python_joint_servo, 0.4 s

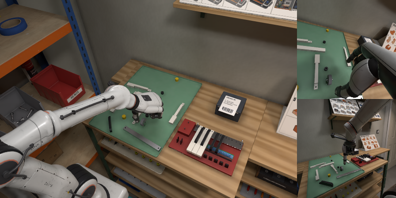R joints 8 -24 138 -28 34 35, 489 -62 989, 11 12 -99, 83 -56 2, 66, tips 21 7 177, 21 126 178, 9 62 105, -14 57 94, -30 55 84. Torso joints 443. Base. Camera -86 -450 1801, 58 38 -71, 47 -88 -9
arm.servo_j([0.131, -0.420, 2.412, -0.487, 0.587, 0.603])
arm.gripper.move(0.066)
arm.move_thumb(0.021, 0.007, 0.177)
arm.move_index(0.021, 0.126, 0.178)
arm.move_middle(0.009, 0.062, 0.105)
arm.move_ring(-0.014, 0.057, 0.094)
arm.move_little(-0.030, 0.055, 0.084)
torso.move(0.443)
base.move(0.000, 0.000, 0.000)

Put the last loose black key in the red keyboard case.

arm.servo_j([0.175, -0.456, 2.441, 0.122, 0.563, -0.211])
arm.move_index(0.021, 0.125, 0.178)
arm.move_little(-0.030, 0.055, 0.085)
